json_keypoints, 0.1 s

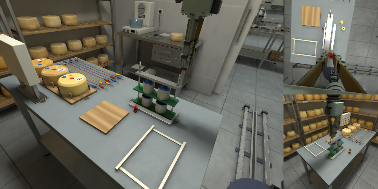R 686 159 296, 1 -1 -100, 0 -100 1, 20. Base. Camera 529 717 496, 45 -70 -56, -82 -57 6
{"arm": {"points": [685.5, 159.7, 416.4, 686.4, 178.8, 296.2, 686.2, 138.7, 296.5]}, "base": [0.0, 0.0, 0.000]}

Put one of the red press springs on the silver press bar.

{"arm": {"points": [688.3, 180.0, 429.9, 688.5, 197.8, 309.9, 688.5, 162.3, 309.9]}, "base": [0.0, -0.1, 0.000]}
